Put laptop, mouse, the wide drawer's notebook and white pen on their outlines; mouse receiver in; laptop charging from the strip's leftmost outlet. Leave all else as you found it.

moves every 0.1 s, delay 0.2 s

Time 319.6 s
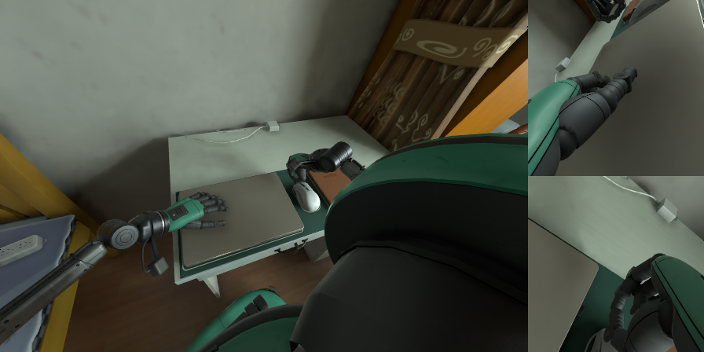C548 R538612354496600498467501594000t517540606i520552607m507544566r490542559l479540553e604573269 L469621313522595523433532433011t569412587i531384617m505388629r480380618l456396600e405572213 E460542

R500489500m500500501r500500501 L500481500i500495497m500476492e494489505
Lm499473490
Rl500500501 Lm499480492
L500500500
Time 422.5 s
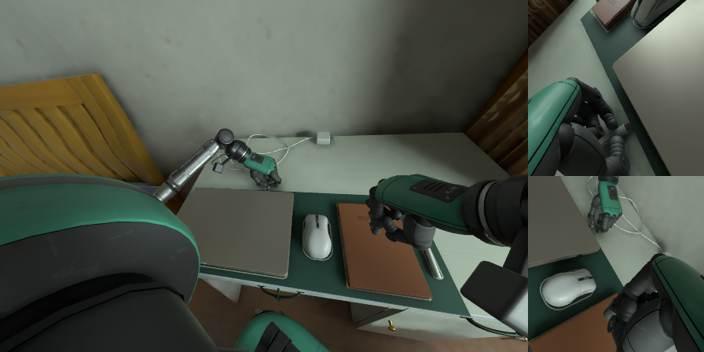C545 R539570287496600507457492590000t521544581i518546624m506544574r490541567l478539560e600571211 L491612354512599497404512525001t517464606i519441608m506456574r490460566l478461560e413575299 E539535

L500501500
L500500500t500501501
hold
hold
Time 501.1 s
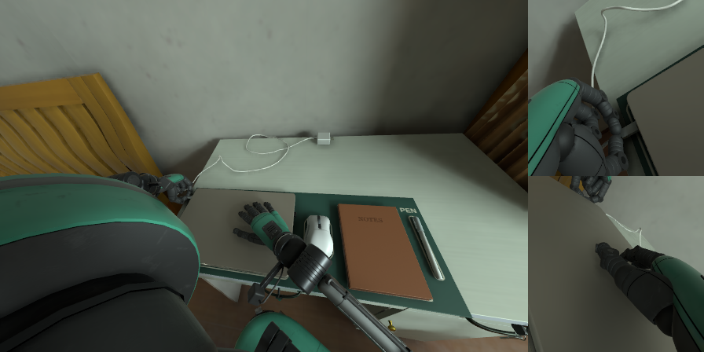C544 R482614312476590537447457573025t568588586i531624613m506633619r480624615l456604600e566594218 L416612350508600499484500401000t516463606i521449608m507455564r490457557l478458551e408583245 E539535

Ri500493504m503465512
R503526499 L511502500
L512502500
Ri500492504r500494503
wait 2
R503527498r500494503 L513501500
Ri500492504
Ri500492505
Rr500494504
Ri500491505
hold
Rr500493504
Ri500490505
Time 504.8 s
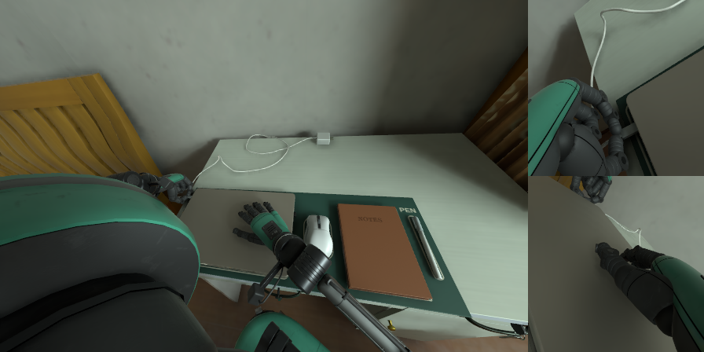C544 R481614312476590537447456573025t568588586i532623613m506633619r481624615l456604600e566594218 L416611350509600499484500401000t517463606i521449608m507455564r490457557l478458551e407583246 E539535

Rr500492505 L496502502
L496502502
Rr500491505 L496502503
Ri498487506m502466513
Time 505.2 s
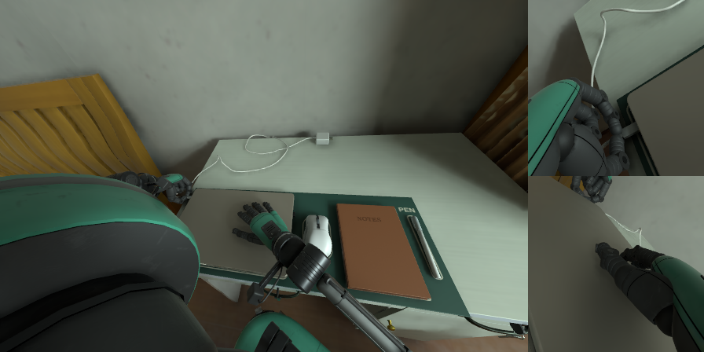C544 R481614312476590536447457573025t568588586i532624613m506633619r481624615l456604600e565594219 L415611350509600499483500401000t518463606i521449608m507455564r490457557l478458551e406582246 E539535

Rr499491504
hold
Rm502466512r500491504
Ri499487507r500491504
Rr500490505 L499502502
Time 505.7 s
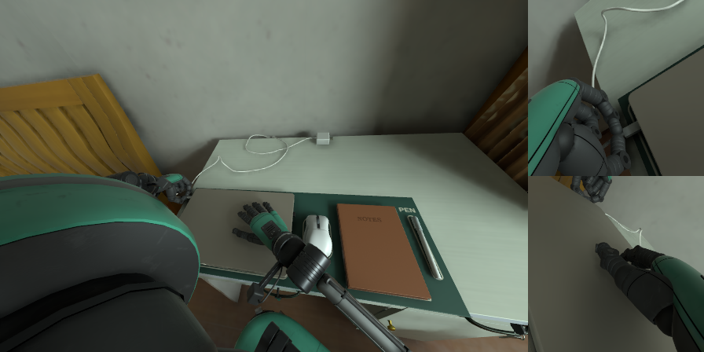C544 R481614312476590536447457573025t568588586i531623613m506633619r480624615l456604600e565594219 L415611350509600499483500401000t519463606i521449608m507455564r490457557l478458551e406582246 E539535

Rm502466512
Ri499486506m502466512
hold
L499502502
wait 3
Lt500493497m500500499r499500499
Lt500495497i500505496m499500500r499500500
Ri499487507 Lt499501499i498497498m500501504r500502503l500500502
Lt499507501i498489499m500501509r500502507l501502504
Lt499509501i498486500m500500507r500502508l501502507
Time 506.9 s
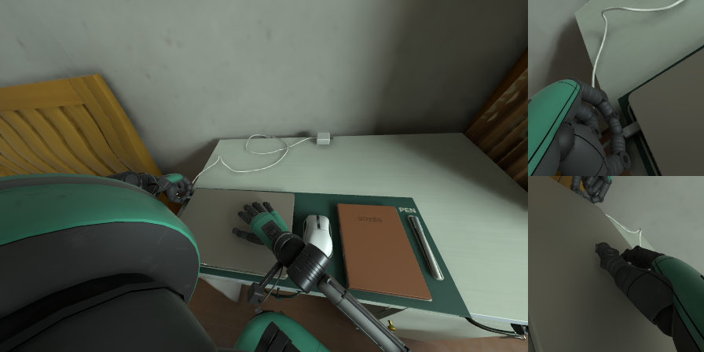C544 R481614312476590536447456573024t568588586i531622614m505632620r480623615l456604600e565594219 L415611350509600499483500401000t519463606i521449608m506455564r490457557l478458551e407583246 E539535

L500501502i498488501m500500506r500501506
Ri499486506 Lr500501503l500501504
Li499498500m500501503
Lr500500501
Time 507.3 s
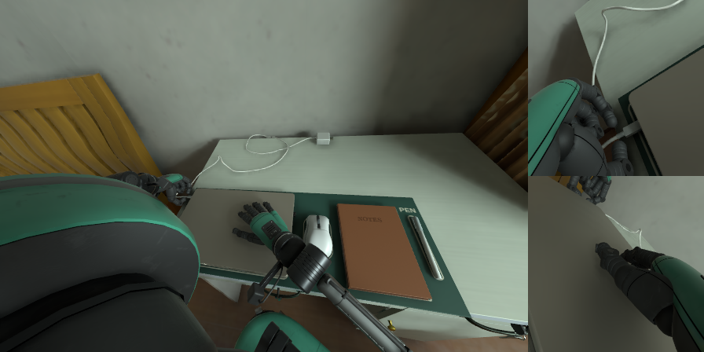C544 R481614312476590536447456573024t568588586i531623614m505632620r480623615l456604600e565594218 L415611350509600499483500401011t518472607i518435608m507456573r490460565l479460558e407583246 E539535

hold
Rm503466512
hold
Ri499486506
Rr501491504
hold
hold
L500502502
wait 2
R504524498 L499500502
R506506497 L498492502
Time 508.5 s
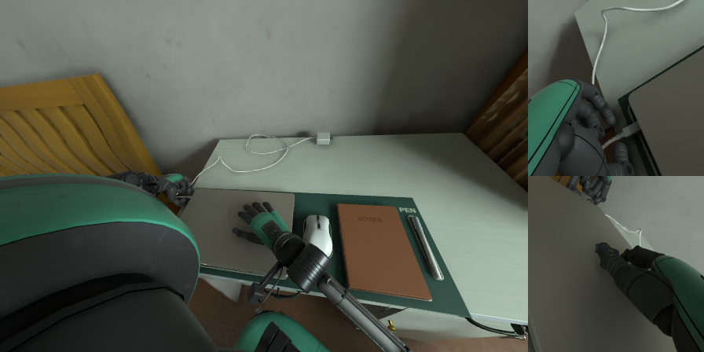C544 R481614312476590537447456573024t568588586i531622614m506632620r480623615l456604600e565594218 L415611350509600499483500401012t518472607i517434607m507457575r490460566l479461559e407583246 E539535

R511486495488500493500r500491505 L499482504
R521476489488500493500i499489505r500494504 L506472512
R531474481489500494500i500500501m499477507r500503499 L514466519
R538478474490500494500i501510496m499488502r500507496 L520464523
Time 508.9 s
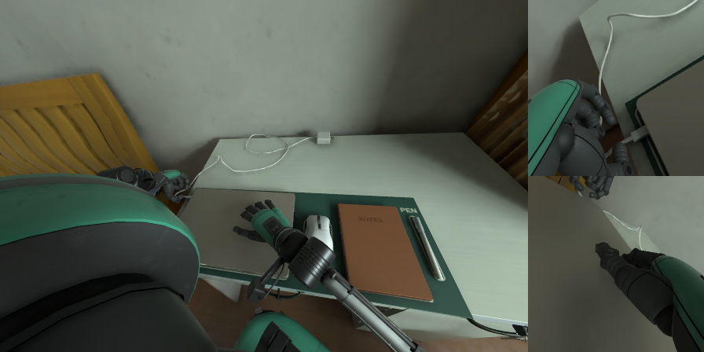C545 R486608309480594529445465576007t568588586i530610620m509611629r480615620l456604600e569592220 L416605351509600499483500401012t518472607i517434607m507457575r490460566l479461559e405581248 E539535

R540482471491500495500i501512495m498511497r500507496 L521464525
R541486469491500495500i500509495m498527491e533485485 L521465526
R542487469492500495500r500502499 L519467524
R543486469492500495500m499517493 L512479515
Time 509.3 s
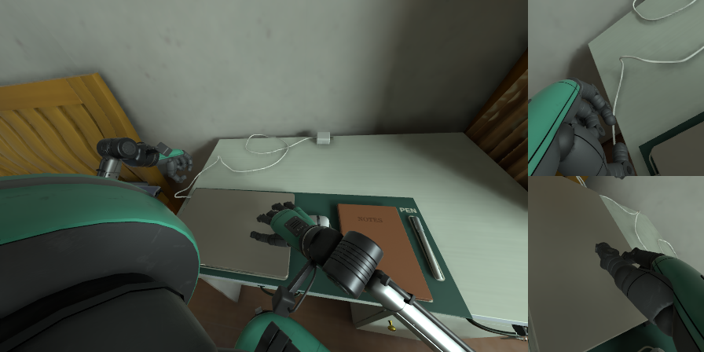C545 R502601297487597518443478579014t568588586i531621615m507612628r480622616l456604600e581587215 L424590362509600499483500401012t518472607i517434607m507457575r490460566l479461559e400577264 E539535

R542486469492500496500m499508496 L505492505500500501500
R542486469492500496500
R539487470493500496500
R525491481495500497500
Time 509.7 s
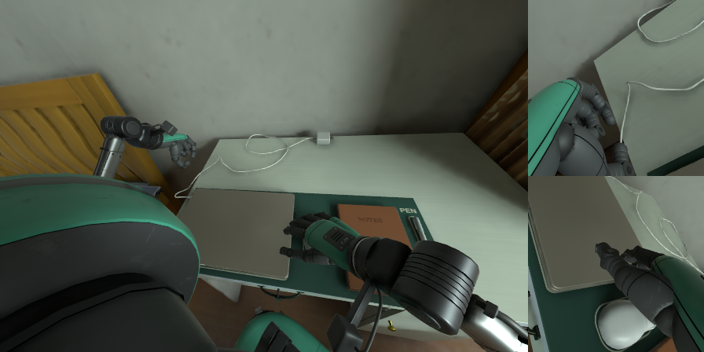C545 R519595284493599508442489581023t568588586i531622614m506630621r480623616l456604600e594580206 L427584365508600498483500401012t518472607i517434607m507457575r490460566l479461559e399575270 E539535

R510496493
hold
hold
hold
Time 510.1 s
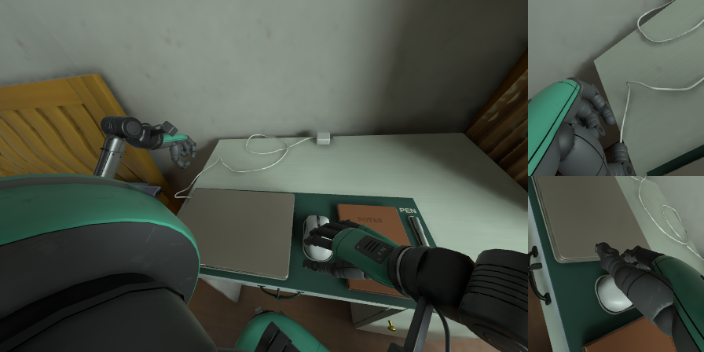C545 R526593279496600504442494581023t568588586i531622614m505630621r480623616l456604600e598577202 L427584365508600498483500401012t518472607i517434607m507457575r490460566l479461559e399575270 E539535

R500500499 L500500500
Lt500500501i500499503
Lt500506508i499491511m499499511
Lt501521516i501476517m498488532
Lt498533515i503467513m499458547
Lt499532508i506472505m500444537
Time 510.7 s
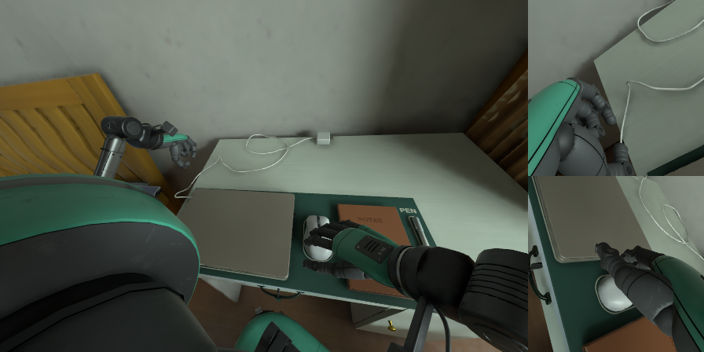C545 R526593279496600504442494581023t568588586i531622614m505630621r480623616l456604600e598577202 L427584366508600498483500401018t518475612i517428616m506457581r490460566l479461559e399575270 E539535

Lt498520501i506485500m502451518
Lt498509499i504495499m502472503
hold
Lm500496499
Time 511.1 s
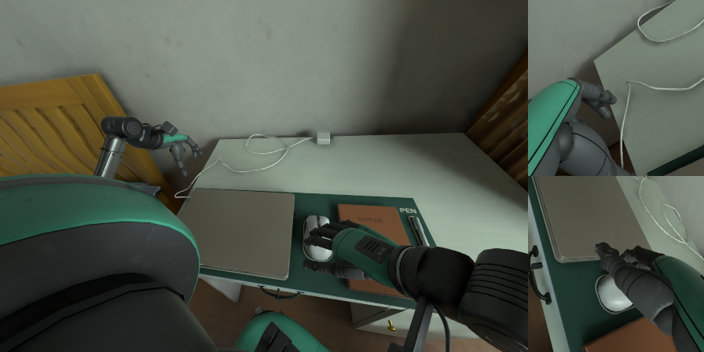C545 R526593279496600504442494581023t568588586i531622614m505630621r480623616l456604600e598577202 L427584366508600499483500401096t516510624i523395625m506400626r490460566l479461559e399575270 E539535

Lt500501500
L501500500500500499500t500494501i500502500m500501499
L516497504499500496500t500491501i500507500m500507500
L536494509499500493500t500488501i500510500m500513500
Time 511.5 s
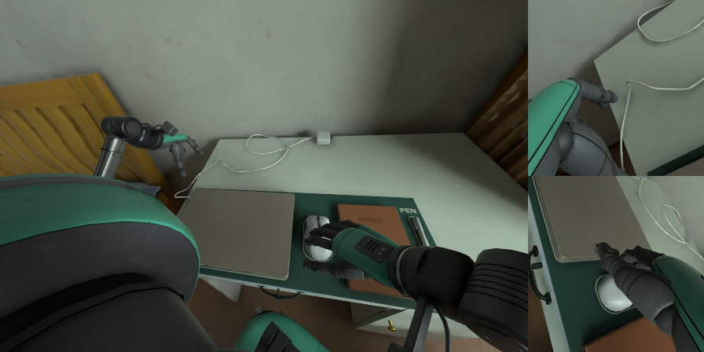C545 R526593279496600504442494581023t568588586i531622614m505630621r480623616l456604600e598577202 L427584366508600499483500401096t515512623i524397625m506394625r490460566l479461559e399575270 E539535

L549492512498500491500t500488503i500503501m500506501r500500499l500500499
L552491513498501490500t500503500i500497499m500501500r500500499l501500500
L552491513499501490500t500503500i500502499m500503500r500499500
L551491513499500490500i500501499r500500501l500500501e505492526
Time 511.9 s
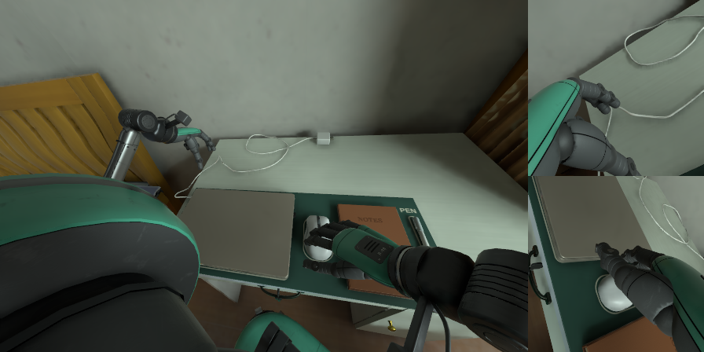C545 R526593279496600504442494581023t568588586i531622614m505630621r480623616l456604600e598577202 L445581370520598496482499402082t515499626i524401627m506403626r490460566l479461559e401574279 E539535

L551493514499500490500t500500499i500504498e505490527
L551495515498500489500t500497499m500501500
L551500518499500490500
L550503521499500492500t500480501i500509501m500510499r500500498l501500499
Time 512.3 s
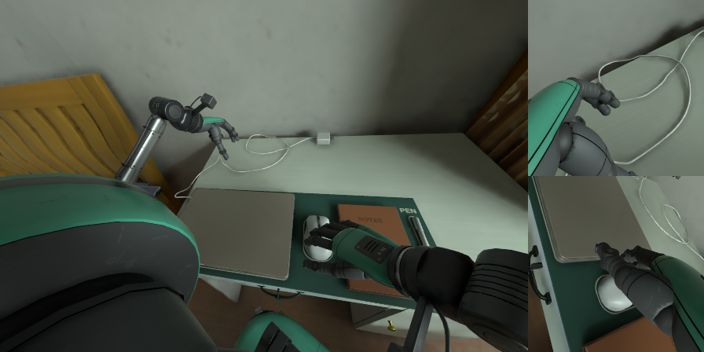C545 R526593279496600504442494581023t568588586i531622614m505630621r480623616l456604600e598577202 L467578376533594493482499402081t515502625i523407625m506407625r490460567l478461560e403570291 E539535

L549507523499500494500t500499500i500500501m500500501r500500499l501500500
L547509524500500494500i500498500m500498500
L547510525500500494500r500500501
L547510526500500493500
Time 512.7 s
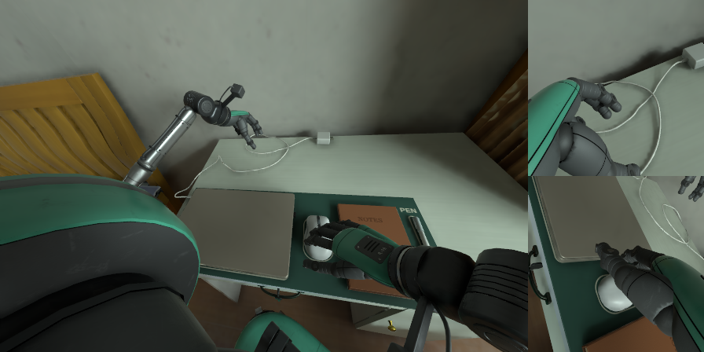C545 R526593279496600504442494581023t568588586i531622614m505630621r480623616l456604600e598577202 L488581385542590491481499402072t515496625i523409626m506409626r490460566l479461560e408564304 E539535

L548510526500500493500
L549511525500500494500
R500500500 L549510525500500494500
L549510525500500494500
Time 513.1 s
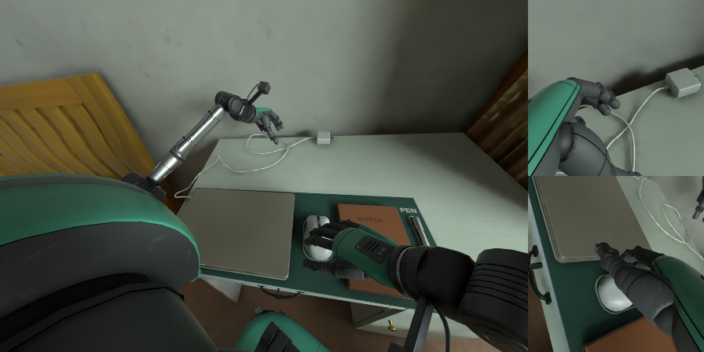C545 R526593279496600504442494581023t568588586i531622614m505630621r480623616l456604600e598577202 L507585395549586490481499402078t515500624i523407625m506407625r490460566l479461560e424566314 E539535

L549511525500500494500
L550511525500500494500
L549511525500500494500
L548510524500500494500
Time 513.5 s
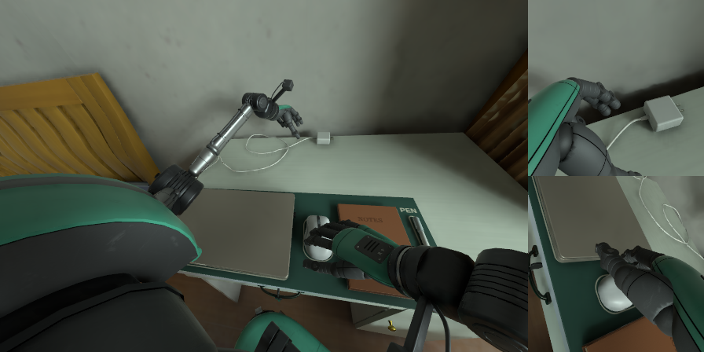C545 R526593279496600504442494581023t568588586i531622614m505630621r480623616l456604600e598577202 L527589406556582488480499402078t515500624i523407625m506407625r490460566l479461560e445569321 E539535

L534507516500500496500
L516503506
hold
hold
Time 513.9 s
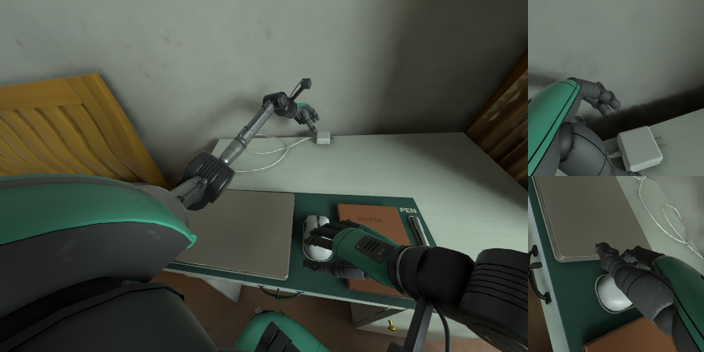C545 R526593279496600504442494581023t568588586i531622614m505630621r480623616l456604600e597577202 L541592412561579487480499402078t515500624i523407625m506407625r490460566l479461560e461565323 E539535

hold
hold
hold
L500498499
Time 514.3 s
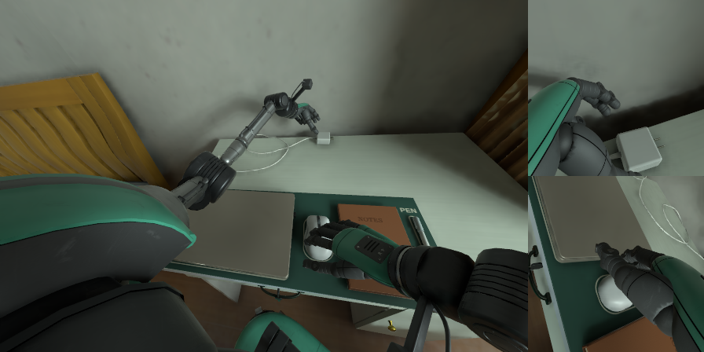C545 R526593279496600504442494581023t568588586i531622614m505630621r480623616l456604600e598577202 L541592412561579488480500402078t515500624i523407625m506407625r490460566l479461560e461565323 E539535

hold
L500499499
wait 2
L509510498
L517519497
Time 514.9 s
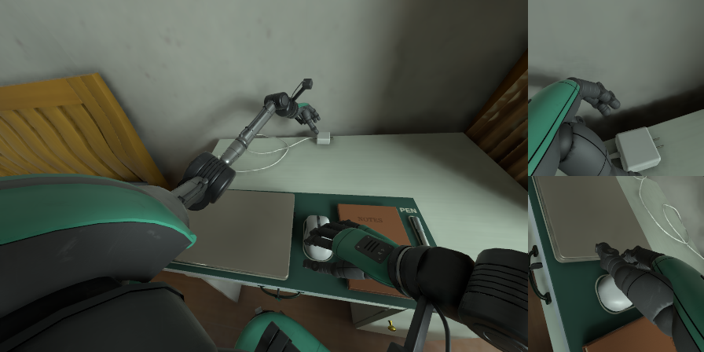C545 R526593279496600504442494581023t568588586i531622614m505630621r480623616l456604600e598577202 L541591412561579488480500402078t515500624i523407625m506407625r490460566l479461560e461566323 E539535

L518523496
L512520497
L508520498
L506518498
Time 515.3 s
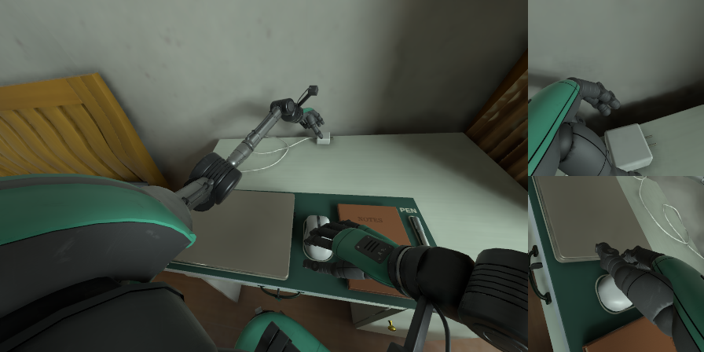C545 R526593279496600504442494581023t568588586i531622614m505630621r480623616l456604600e597577202 L547599411561579488480500402078t515500624i523407625m506407625r490460566l479461560e466567322 E539535

L504511499
hold
hold
hold
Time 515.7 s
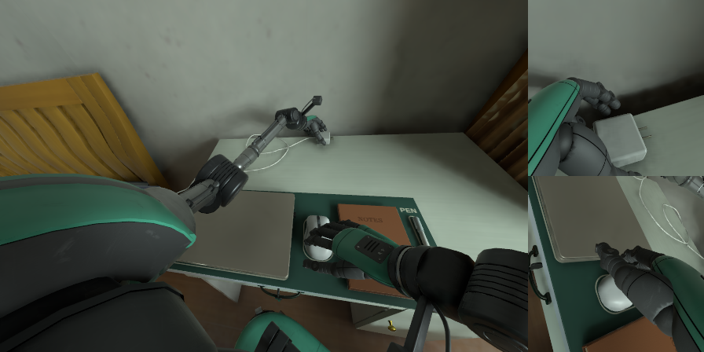C545 R526593279496600504442494581023t568588586i531622614m505630621r480623616l456604600e598577202 L549605411561579488480500402078t515500624i523407625m506407625r490460566l479461560e468567321 E539535

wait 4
Lt500494500i500505500m500505500
hold
Li500505500m500505500
Lt500495500i500505500m500505500
Lt500495500i500505500m500505500
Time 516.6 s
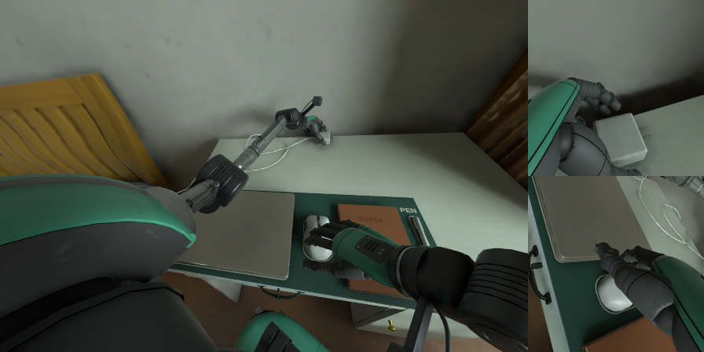C545 R526593279496600504442494581023t568588586i531622614m505630621r480623616l456604600e598577202 L549605411561579488480500402069t515495624i523411625m506411625r490460566l479461560e468567321 E539535

Lt500495500i500505500m500505500
Lt500495500i500505500m500505500
Lt500496500i500505500m500505500
Lt500496500i500505500m500505500
